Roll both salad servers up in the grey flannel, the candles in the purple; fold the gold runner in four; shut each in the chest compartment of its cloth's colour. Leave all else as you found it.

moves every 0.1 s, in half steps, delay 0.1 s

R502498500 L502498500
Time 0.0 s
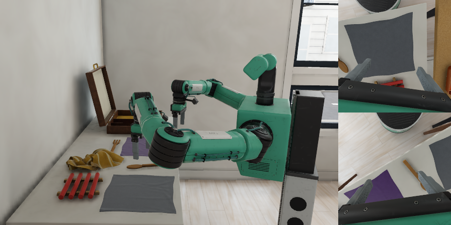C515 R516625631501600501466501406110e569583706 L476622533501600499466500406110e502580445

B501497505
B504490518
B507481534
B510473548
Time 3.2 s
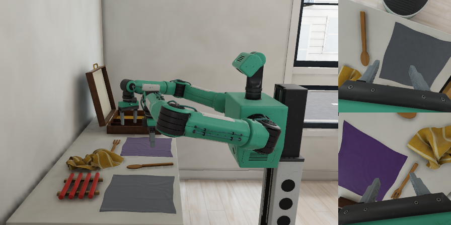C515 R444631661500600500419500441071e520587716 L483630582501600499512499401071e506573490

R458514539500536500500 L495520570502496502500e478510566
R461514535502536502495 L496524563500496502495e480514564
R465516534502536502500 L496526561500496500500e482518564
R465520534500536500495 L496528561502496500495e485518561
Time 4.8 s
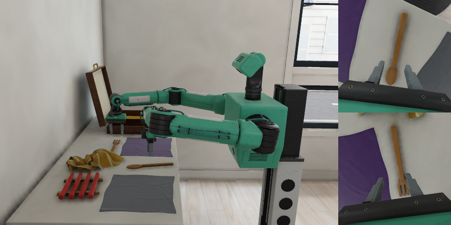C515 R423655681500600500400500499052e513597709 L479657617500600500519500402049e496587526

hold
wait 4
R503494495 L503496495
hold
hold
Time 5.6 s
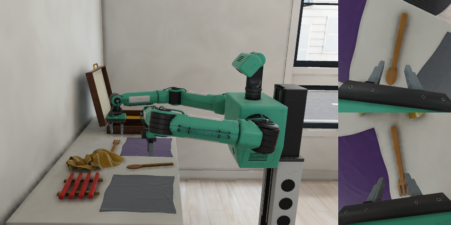C515 R424654680500600500400500499049e513597709 L479657617500600500519500402049e496586526

L504498497
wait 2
R498504498 L502504498
R491514497500500502494 L502512498500500500494
R485528496 L504524497
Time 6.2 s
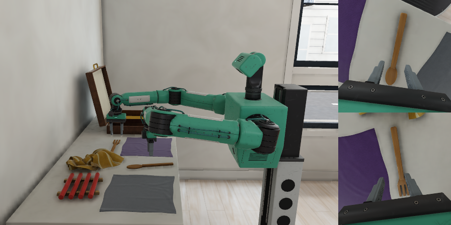C515 R423655680500600500400500499049e513597709 L479657616500600500519500402049e496586526

R482536499500500500492 L504532497502502500500
R488540498 L504536497
R495542497 L502536498500500500497
R500542498 L504536497e499518506
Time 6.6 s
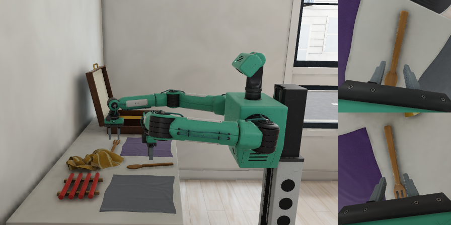C515 R420663680500600500400500499041e510601705 L479664616500600500518500402043e496590526

R502544500 L502538500
R500534498 L502532500
R502524498 L502522498
R502508498 L502508498
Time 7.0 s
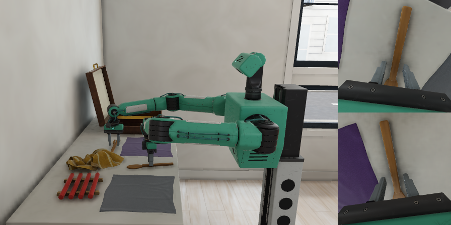C515 R419672680500600500400500499041e510606704 L479672616500600500518500402040e496594527

R504500499 L502502498
L502498498
hold
R502498498500500500496 L502498498500500502496
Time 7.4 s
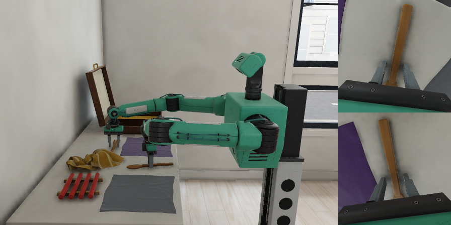C515 R419674680500600500400500499041e510606704 L479674616500600500518500402040e496595527

hold
R504496497500500500496 L502498498500500500496
hold
R502496500500500502496 L502498500502500500496
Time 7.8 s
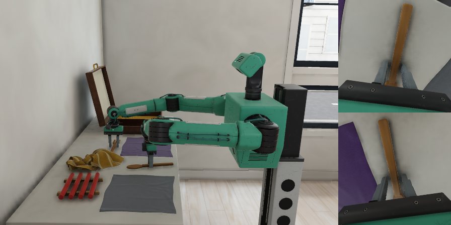C515 R419674680500600500400500499034e510606704 L479674616500600500518500402032e496595527

hold
R504498497500500500496 L502498498500500500496
hold
R502498498500500500496 L504498497500500500496
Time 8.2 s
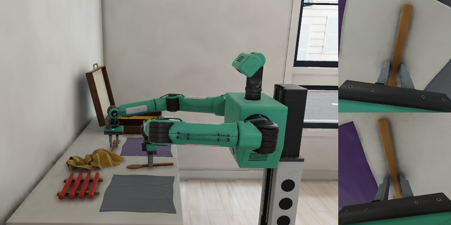C515 R419674680499600500400499499026e510606704 L479674616500600500518500402024e496595527

hold
R504496497500500500496 L502498500500500500496
hold
R502496500500500500496 L502498498500500500496
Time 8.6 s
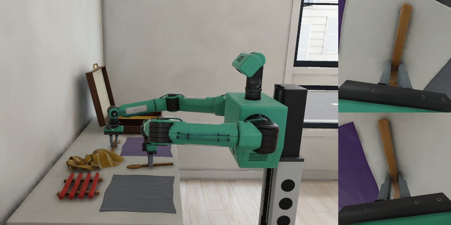C515 R419674680500600500400500499018e510606704 L479674616500600500518500402018e496595527

hold
R502496498500500500496 L502498498500500502496
hold
L502498500500500500500
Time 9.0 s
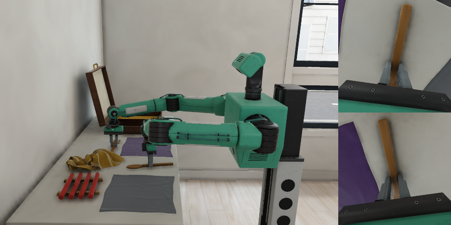C515 R419674680500600499400500499017e510606704 L479674616500600500518500402017e496595527

R504498499502500500505
hold
R504494497 L502496498
R506474497 L503476493500504500500
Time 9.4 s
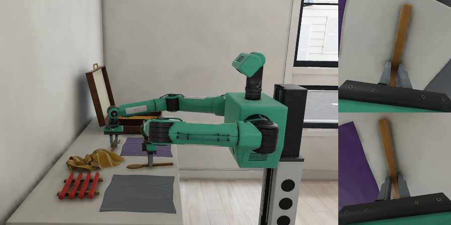C515 R419674680500600500400500499017e510606704 L479674616500600500518500402017e496596527

R510448498 L502452489500508500500
R518434497 L503442483500514502500e503468479
R524436496 L504446475500520500500e503468479
R526452498 L502462471500526500500
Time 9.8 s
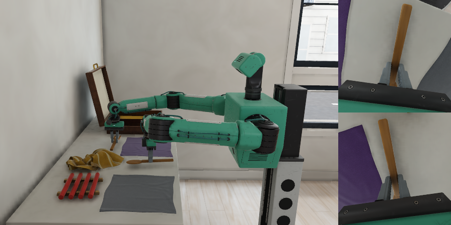C515 R421665680500600500400500499017e511602707 L479666614500600500512500401017e496591524

R528470496 L501480469500534500500
R531482493 L503490465500536500500
R533482491 L504492463500538500500
R535482490e515490520 L504494461498538500500e501502482
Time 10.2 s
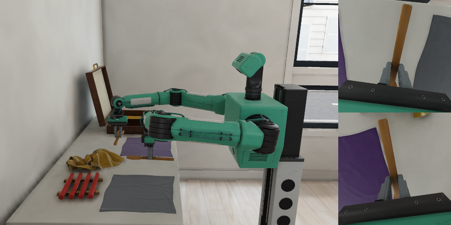C515 R427658679500600500400500499017e515599712 L480660608500600501488501401017e497588517

R537484488e517490520 L504494459498536500500e505496467
R538488486e519492519 L503494457500536500500
R542488483500500500500e515500518 L503494455500538500500
R541488479e515502516 L505494453500538500500
